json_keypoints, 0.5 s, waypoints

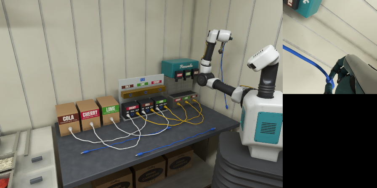R 171 -593 672, -64 -77 -8, 77 -64 6, 4, tips 18 33 106, 18 59 109, 6 45 63, -10 42 56, -22 42 51. Base. Camera 281 941 753, 33 -88 -35, -94 -35 0
{"arm": {"points": [246.9, -500.8, 680.9, 161.4, -585.2, 671.0, 179.7, -600.5, 672.3], "thumb": [18.1, 33.1, 106.3], "index": [18.2, 59.1, 109.2], "middle": [6.3, 45.1, 63.1], "ring": [-10.5, 42.5, 55.9], "little": [-22.0, 41.8, 51.0]}, "base": [0.0, 0.0, 0.000]}

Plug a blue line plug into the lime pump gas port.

{"arm": {"points": [215.8, -478.9, 676.4, 133.0, -566.0, 668.0, 148.5, -578.5, 669.4], "thumb": [19.4, 51.1, 96.2], "index": [22.1, 41.9, 97.7], "middle": [6.3, 44.4, 63.8], "ring": [-10.7, 42.7, 55.6], "little": [-21.3, 40.9, 51.7]}}
